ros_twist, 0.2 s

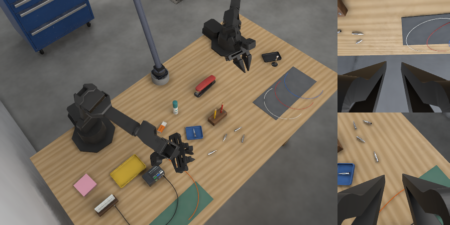R 528 -231 188, 22 51 -83, 88 -47 -6, 22. L 359 258 196, 70 -9 -71, 12 99 -1, 18. Camera 871 -546 1265, -44 30 -85, 62 78 -5

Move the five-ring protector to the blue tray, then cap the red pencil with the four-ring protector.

right_twist: {linear: {x: -0.003, y: 0.173, z: -0.157}, angular: {x: -0.11, y: 0.02, z: 0.37}}
right_gripper: {position: 0.022}
left_twist: {linear: {x: 0.000, y: 0.000, z: 0.000}, angular: {x: 0.00, y: 0.00, z: 0.00}}
left_gripper: {position: 0.018}
